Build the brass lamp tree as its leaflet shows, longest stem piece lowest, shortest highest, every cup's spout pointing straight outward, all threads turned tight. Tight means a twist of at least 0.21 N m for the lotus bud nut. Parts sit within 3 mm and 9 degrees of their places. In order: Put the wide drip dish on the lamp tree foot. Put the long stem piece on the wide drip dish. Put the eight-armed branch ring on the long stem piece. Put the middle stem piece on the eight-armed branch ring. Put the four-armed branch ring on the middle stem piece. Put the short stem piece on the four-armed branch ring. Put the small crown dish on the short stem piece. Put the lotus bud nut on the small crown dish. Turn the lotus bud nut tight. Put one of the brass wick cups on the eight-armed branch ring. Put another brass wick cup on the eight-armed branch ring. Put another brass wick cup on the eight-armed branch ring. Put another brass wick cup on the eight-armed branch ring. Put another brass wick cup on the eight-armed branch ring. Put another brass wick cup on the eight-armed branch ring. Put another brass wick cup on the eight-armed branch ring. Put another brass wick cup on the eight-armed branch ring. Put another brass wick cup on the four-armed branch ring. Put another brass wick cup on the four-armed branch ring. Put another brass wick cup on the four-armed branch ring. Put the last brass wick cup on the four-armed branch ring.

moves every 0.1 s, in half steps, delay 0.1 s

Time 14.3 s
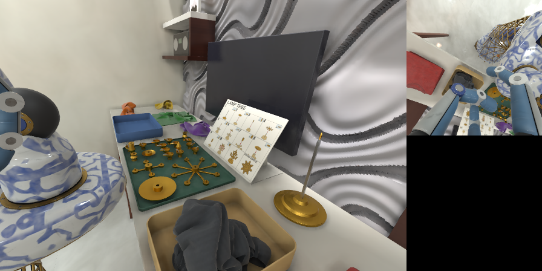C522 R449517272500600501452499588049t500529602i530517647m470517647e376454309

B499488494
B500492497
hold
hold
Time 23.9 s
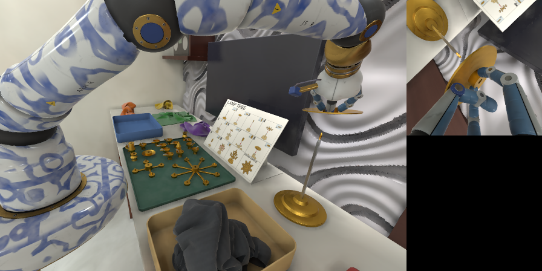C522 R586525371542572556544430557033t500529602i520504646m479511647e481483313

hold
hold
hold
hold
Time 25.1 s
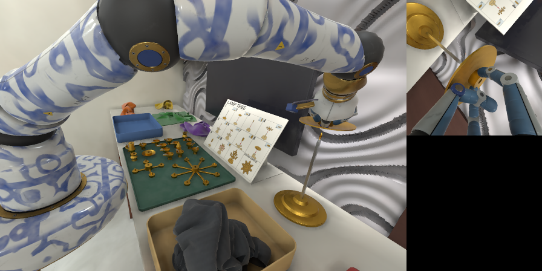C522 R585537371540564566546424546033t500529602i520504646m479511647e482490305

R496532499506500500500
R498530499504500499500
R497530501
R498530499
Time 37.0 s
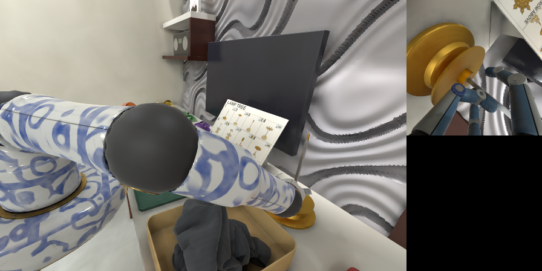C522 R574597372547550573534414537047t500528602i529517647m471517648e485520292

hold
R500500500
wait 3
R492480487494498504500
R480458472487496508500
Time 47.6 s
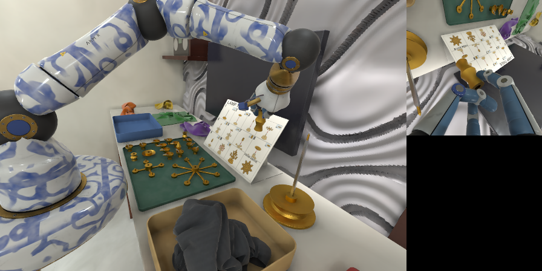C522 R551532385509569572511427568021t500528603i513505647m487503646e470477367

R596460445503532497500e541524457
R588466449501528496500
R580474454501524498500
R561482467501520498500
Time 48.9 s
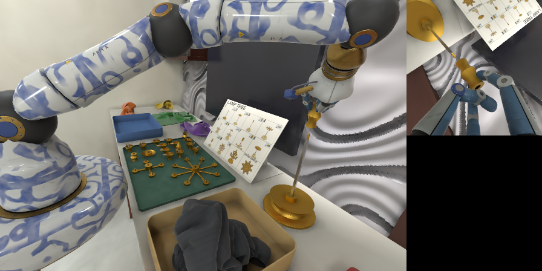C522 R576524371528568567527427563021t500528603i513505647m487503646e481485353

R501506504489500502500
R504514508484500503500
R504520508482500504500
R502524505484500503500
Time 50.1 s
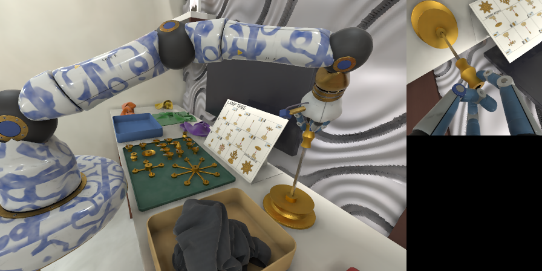C522 R577544373526578557529438573021t500528603i513505647m487503646e483492361

R498582499
R498582499
R501590503497500501500t500496503i500503500m500508501e512544513
R502598505t500491511i501503499m500510500
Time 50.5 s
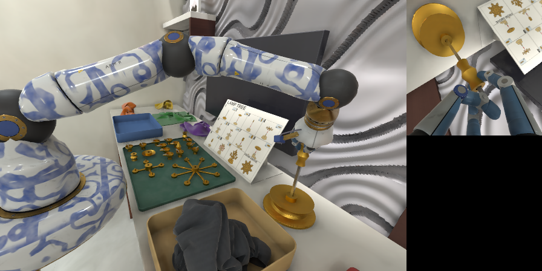C522 R576561372527577557529437572024t500530591i513508647m486506647e485499362

R501588509t500491513i500501498m500509500
R501578509t500490517i497499497m502505499
R502568507t500494518i494496497m504497498
R502552507t500500517i493495497m503492498
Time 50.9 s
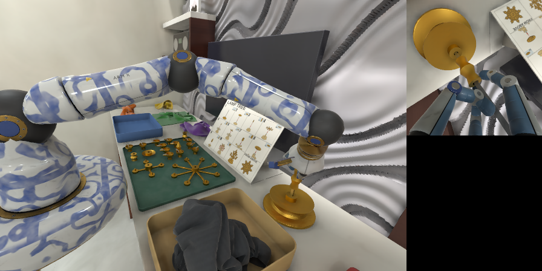C522 R577579372527577557529437572022t500519599i514509646m486515647e488507362

R501536509t500509508i499498501m500493500
R502528511t500513503i502495502
R505502504500500500500t500512503i503488503m498492501
R505500504t500512502i502482502m497484499
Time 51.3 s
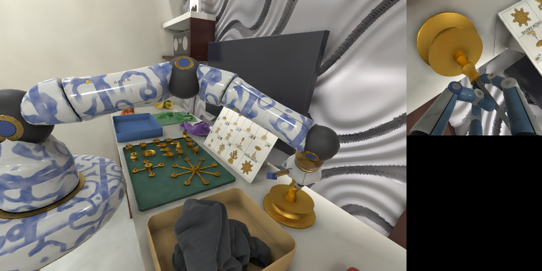C522 R576582370528575559528434570030t500531602i512515648m487513647e488507361

R504504508495500502500t500508503i500481500m499482498
Rt500501504i497479496m500484496
Rt500490507i496479493m502498499
R502510511i500481494m502508501
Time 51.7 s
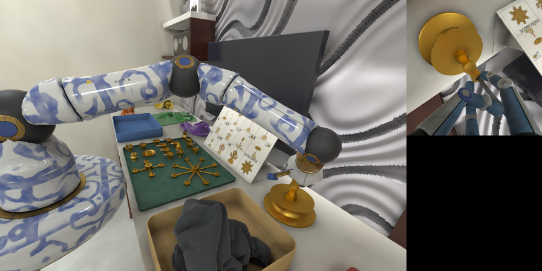C522 R577581371528575560528433569032t500537599i514512650m485495645e488507360

Rt500489507i504483495m502512502
R501510504t500489506i506485495m502518501
R494506494t500490506i506485495m502518500
R486500480500500500500t500495500i504485494m504517499
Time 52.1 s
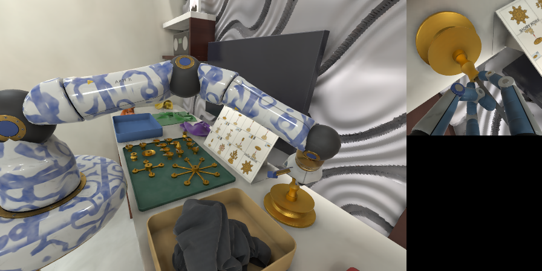C522 R576581371528576559529435570022t500521606i515507646m486512647e488507361

R479492463503498499500t500504494i502486496m502505500
R473478452505496498500t500507493i496505501m502495500
R469480463507494498500t500507496i495511504m500490501
R479490486t500504499i496511504m499491500
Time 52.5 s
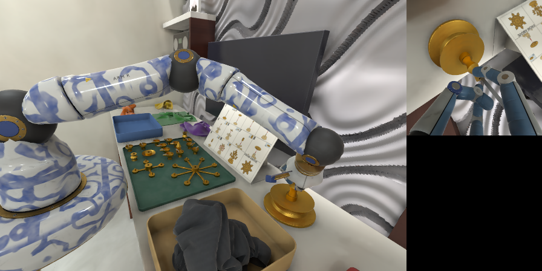C522 R572579363528573562527432568025t500525601i516499644m487515647e487502358

Rt500502501i498506502
Rt500501502i499503501
hold
R505498498503502499500
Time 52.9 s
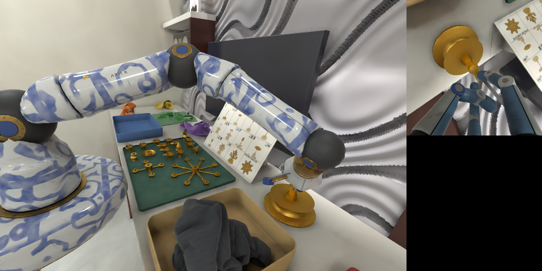C522 R570578363527573563526431568024t500528602i513507647m486508647e487501358

R515496495505506498500
R508496501508502496500
R484502515507490498500
R457508536504478499500
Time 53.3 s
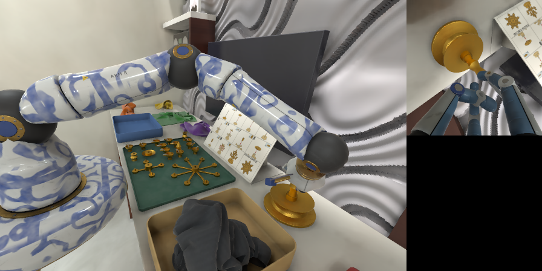C522 R571578363529570566525428565024t500528602i513508647m486508647e488501357

R434516553502468501500
R420522565501460503500e485498535
R413526571499456502500e485506543
R412528575497454501500e481504546
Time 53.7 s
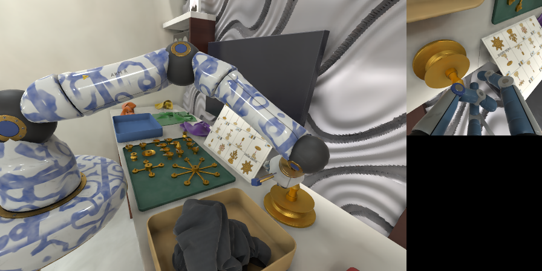C522 R556582375511569572508427568024t500528602i513508647m486508647e485500364

R412528575497452503500e483506543
R412528575497452503500e479510548
R410528574497452503500e476512551
R409528576497452501500e474512550
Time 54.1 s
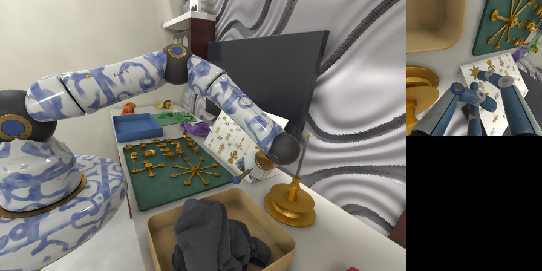C522 R535588391486570570484429568024t500528603i513508647m486508647e480502375

R412530575499454502500e470512549
R410532574499454502500e470516549
R410532574499454502500e467518550
R413530571499456502500e466518547
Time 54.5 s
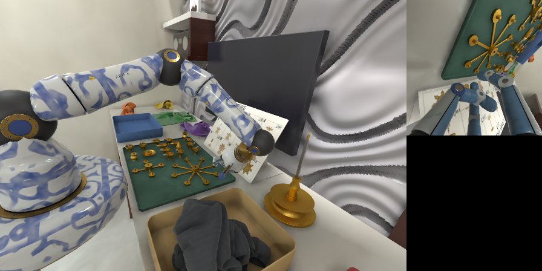C522 R514595407463570560462429559024t500528602i513508647m486508647e472504386

R421526565499460502500e466518543
R436522554499468502500e471518534
R455516537499478502500
R476508519500488500500
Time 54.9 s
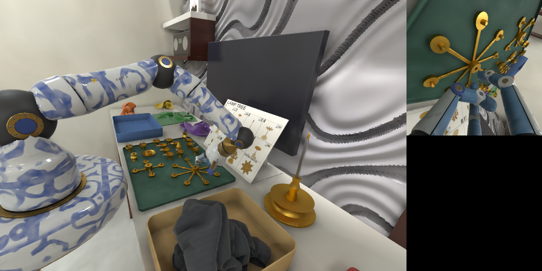C522 R498600420447570548448429547024t500528603i513508647m486508647e466508393

R491502507500494500500
R497500501
hold
hold
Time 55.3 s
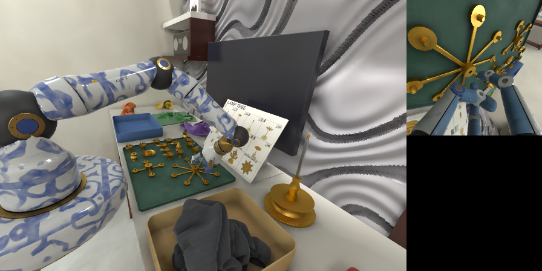C522 R496601421445570545446429545024t500528603i513508647m486508647e466508394

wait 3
Ri510506500m489506500
Ri510505499m490506499
Ri510506500m489506500
Ri510506500m491505500
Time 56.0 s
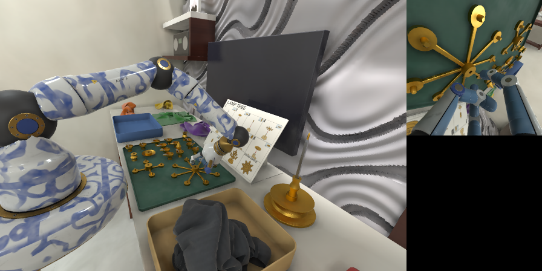C522 R496601421445570545446429545036t500528602i521512646m478513646e466508394

hold
hold
Ri502501500
hold
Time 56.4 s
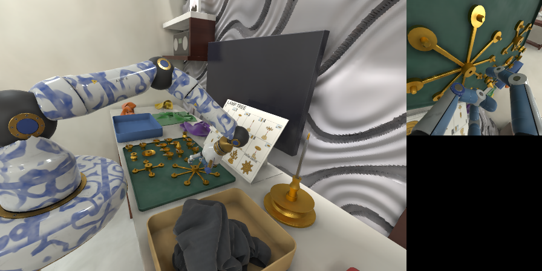C522 R496601421445570545446429545048t500528603i529517647m471517646e466508394

hold
R499506502
R499514504
R499526504
R501532503
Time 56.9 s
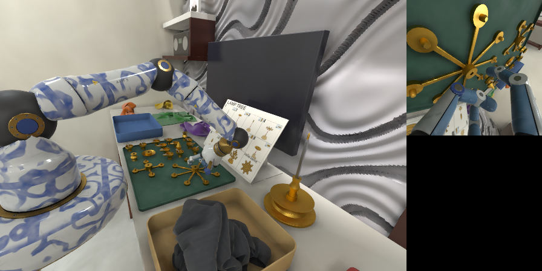C522 R495604422445570545446429545048t500528603i529517647m471517646e466510394

R502530501
R500526500
R500518500
R500512500
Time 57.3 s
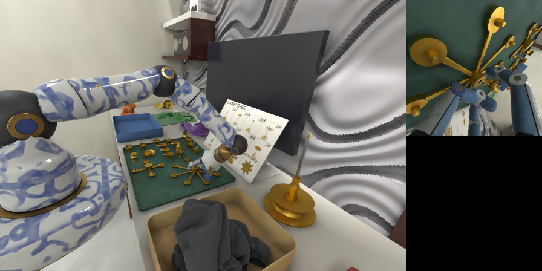C522 R496610422445570545446429545048t500528602i529517647m471517646e468515393

hold
hold
hold
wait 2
Ri489493500m511494500
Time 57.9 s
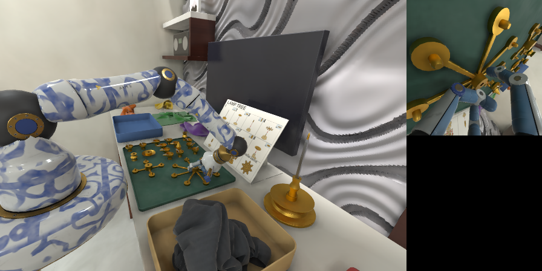C522 R496611422445570545446429545048t500528603i529517647m471517646e468515393

hold
Ri489494500
Ri492496499m507496499
Ri488494498m510495498
Ri484493496m514493497
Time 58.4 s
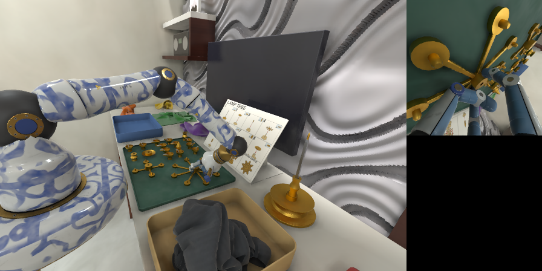C522 R496610422445570545446429545036t500528603i521511648m478512648e468515393

Ri482493494m516493495
Ri479493491m519493493
Ri479494491m521494491
Ri479495491m521495491
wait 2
R500488500e491496507
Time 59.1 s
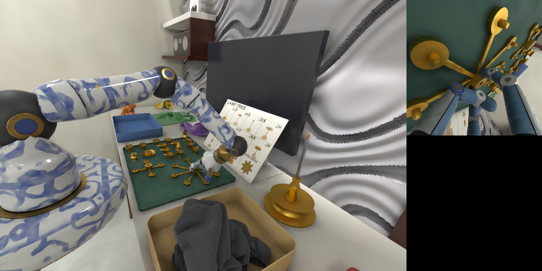C522 R496610422445570546446429545034t500528603i520510649m479511648e468515393

R501468498500502500500
R506438496502506501500
R519416483502514501500
R539402467500528500500e497430478
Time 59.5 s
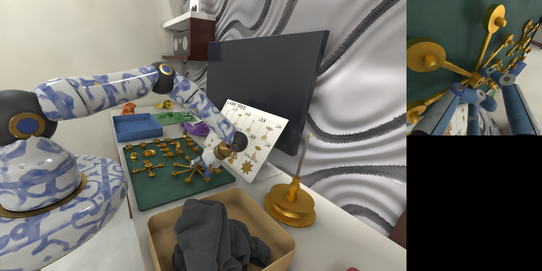C522 R497601421447570548448429547032t500528602i520507648m478508648e466506393

R557400453500542500500e500430470
R566406445502550501500
R570412442504552501500
R572414441502554501500
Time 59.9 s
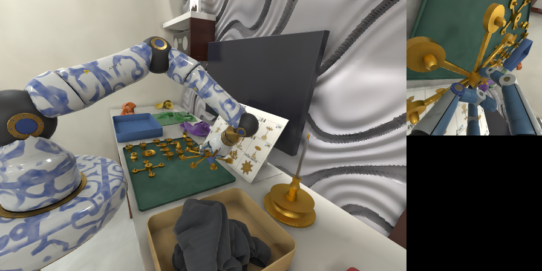C522 R510580411466570563466428561032t500528603i520507648m478508648e466490385

R573416439502556501500e495450466
R572418441502556501500
R573420443502556501500
R576418442502556501500
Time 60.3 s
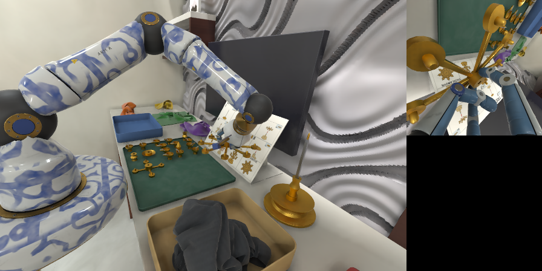C522 R528563399494569572494428569032t500528602i520506648m479508648e464479377

R576418442503554499500e485464478
R579420445501552498500e489474483
R582424449501546498500e498484482
R590430449501536498500e517500476
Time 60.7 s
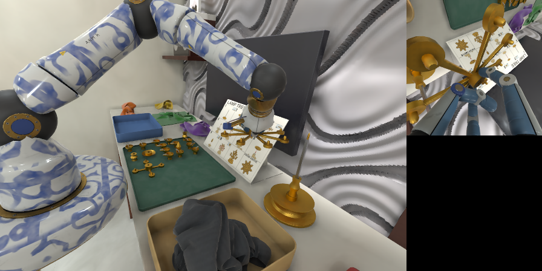C522 R546545387523569569522427565032t500528603i520506648m478508648e462473373

R598442452501528498500e537516473
R600458453498524499500e547528468
R590474456498520499500e548534466
R566486464498514499500
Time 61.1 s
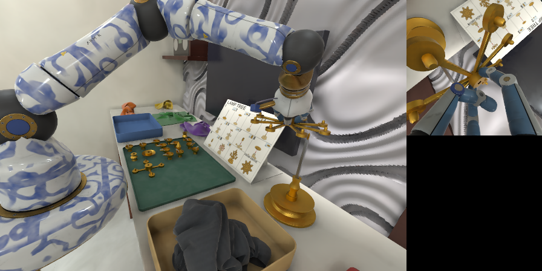C522 R568534376536570562536428560032t500528602i520506648m478508648e472479366

R542494477499510497500
R520496490
R505498498501502498500
hold
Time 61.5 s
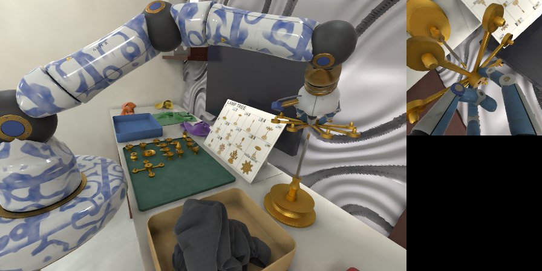C522 R576533372540570559539429558032t500528602i520506648m478508648e476482363

hold
hold
hold
hold
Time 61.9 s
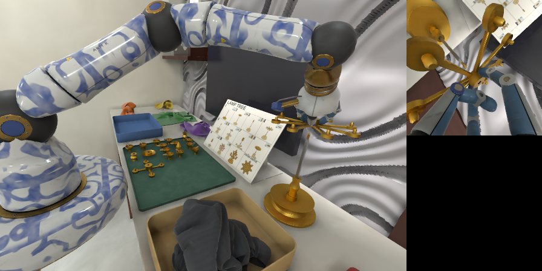C522 R576534372540570559539429558032t500528603i520506648m479508648e476482363

hold
R498502499503500499500
R498510499504498499500
R501518498506498502500
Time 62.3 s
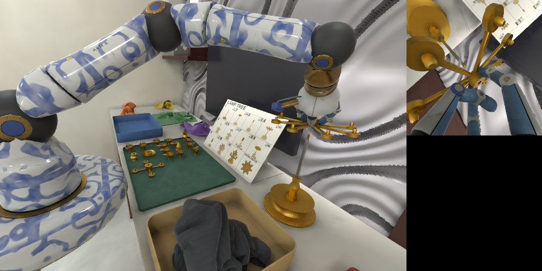C522 R576535372540569561539428557032t500528602i520506648m479508648e476482363

R501526498506498502500
R498528499504498499500
R498526499
R499526497
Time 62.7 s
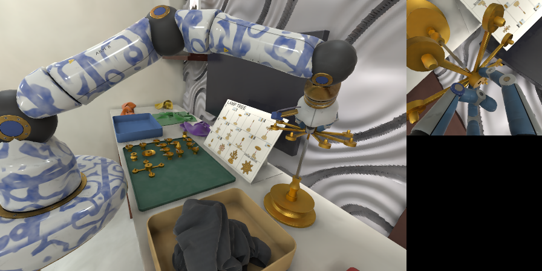C522 R576540372539567563539426555032t500528603i520506648m479508648e478485362

R498528499
R498534499e508518507
R498542499e510522508
R498556499e513526507
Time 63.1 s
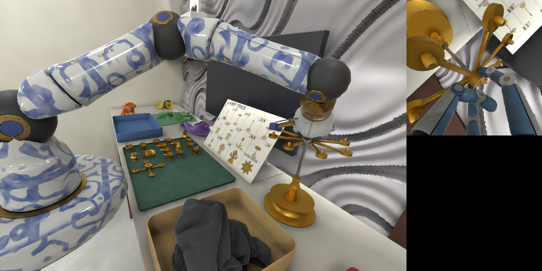C522 R576548372539567563539426555032t500528602i520506648m479508648e480488363

R498568499
R497578501
R497580501
R497574501
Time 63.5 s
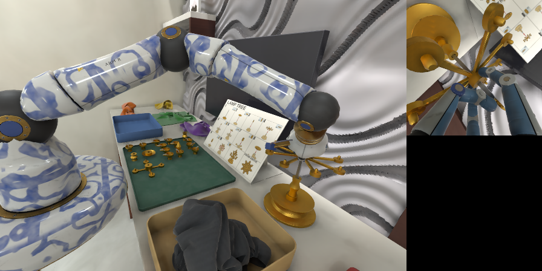C522 R576564372539567563539426555032t500528603i520506648m478507648e483495364

R498564499e514536503
R498546499e511530504
R497528501500500500500
R497514501
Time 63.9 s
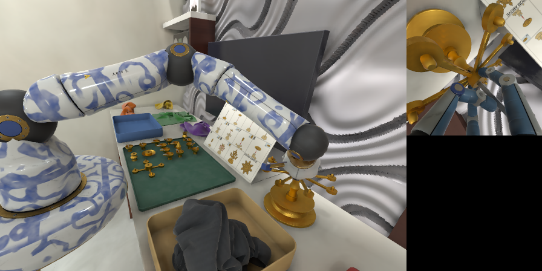C522 R576577372539567563539426555032t500528602i520506648m478507648e485502364

R498506499
hold
hold
Ri510505500m491505500
Ri511506500m488507500
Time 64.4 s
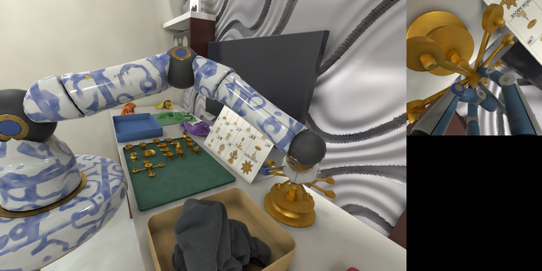C522 R576579372539567563539426555033t500528602i521506648m477508648e486502364

Ri510506499m489506499
R499502502i510507500m491506500
Ri503505500m499504500
R500500500i500504500m503503500
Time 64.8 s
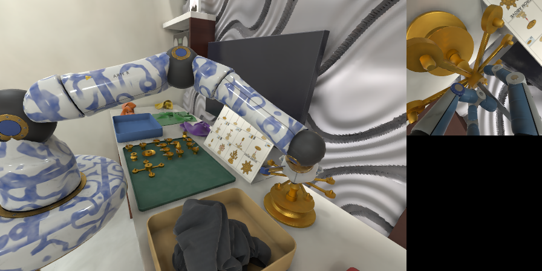C522 R576579372539567563539426555050t500528603i532513648m466514647e486502364

Ri497502499
Rm503500499
hold
hold
hold
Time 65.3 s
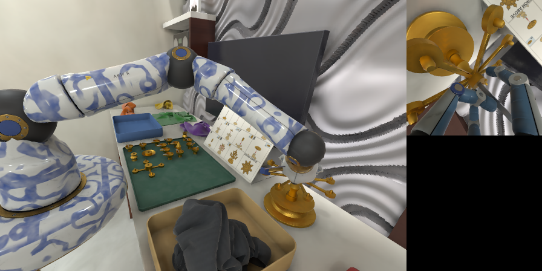C522 R576579372539567563539426555048t500528603i529516647m470516647e486502364

R492494487i500501500m500501500
R484488473
R473482463
R463476461499498502500
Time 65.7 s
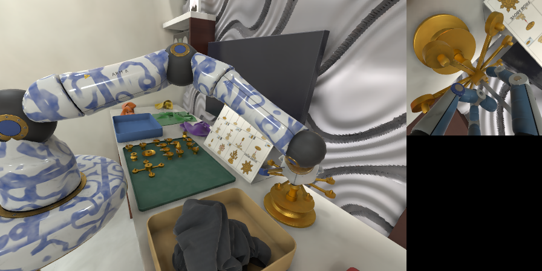C522 R573577367539567563539426555048t500528602i529517647m470517647e485499363

R453476483497494501500
R444478514495490502500e473468529
R436486554495486502500e462470546
R431496581497484503500e455472554
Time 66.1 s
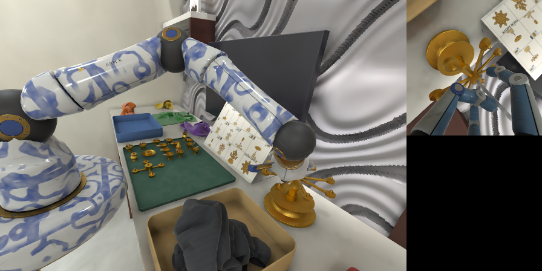C522 R560572370535569564535427559048t500528603i529517647m470517647e479491368

R431504598497482503500e453476555
R433510605497480501500e451482553
R434514606500480500500e453486549
R437516605500482500500e456492546
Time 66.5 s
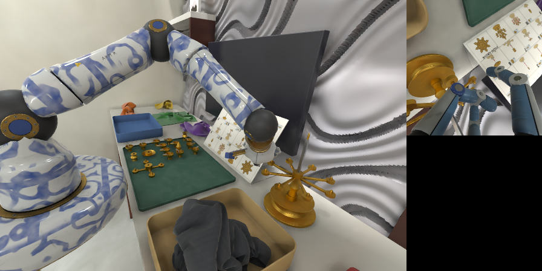C522 R543575395525570567526428565048t500528602i529517647m470517647e468487380

R437516605499482502500e455494543
R436516607499482502500e455496541
R437516605500482500500e456500540
R440516604500482500500e457504538
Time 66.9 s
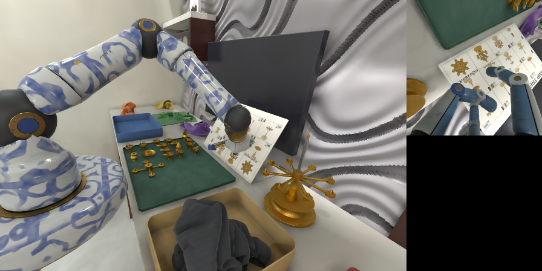C522 R530578415516570569519429568048t500528603i529517647m470517647e458486390

R440518604500482500500e458506534
R437518605501482498500e459508532
R436516607501482498500e459510532
R439516606500482500500e461514531
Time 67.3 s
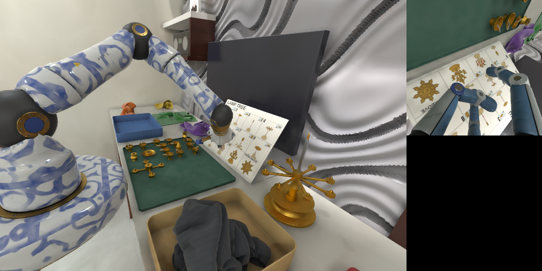C522 R516582439507570571509429570048t500528602i529517647m470517647e448488397

R439516606500482500500e464518530
R437518605500482500500e465520528
R437516605501484498500e467522527
R437518605503484499500e472528526
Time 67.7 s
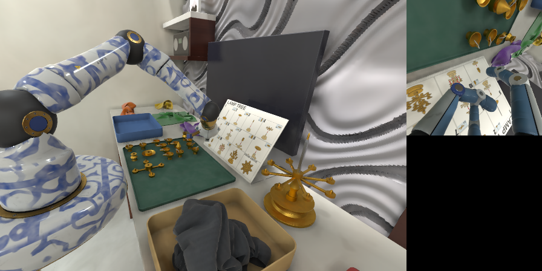C522 R502586462498571571499429571048t500528603i529517647m470517647e441492403

R438516607503484499500e474532525
R439518606500484500500e477538524
R439518606500482500500e481546523
R439516606503482499500e486548521
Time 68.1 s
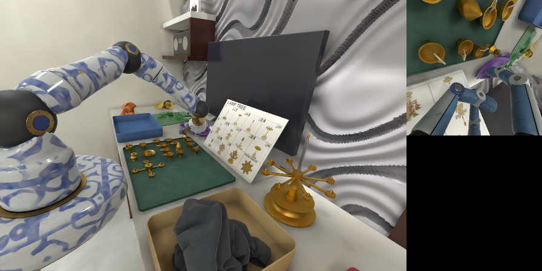C522 R487590485488571570490429570048t500528603i529517647m470517647e436501409

R441514600503484499500e490550517
R448514587503486499500e493552514
R462510565503490499500
R479506541503494499500
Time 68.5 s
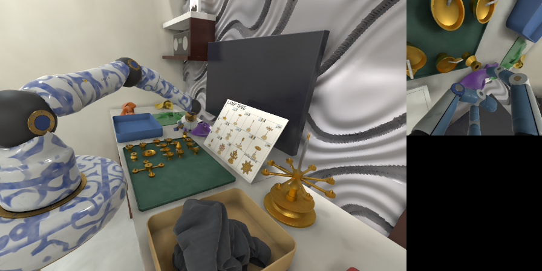C522 R475593504481570569482429568048t500528602i529517647m470517647e434512412

R491502518
hold
hold
hold
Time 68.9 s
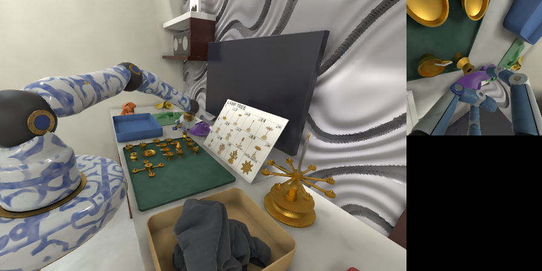C522 R474594506481570569481428567048t500528602i529517647m470517647e434514412

hold
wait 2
R501508498
R499516497
R499528497
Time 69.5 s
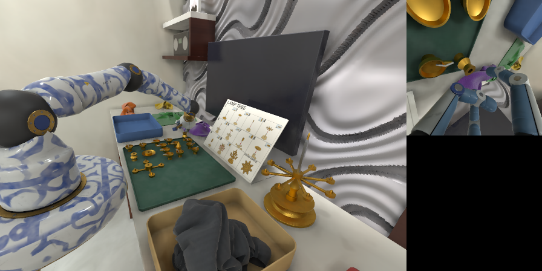C522 R474596506481570569481428567048t500528603i529517647m470517647e435514412

R497536497
R499536497
R498530499
R500520500
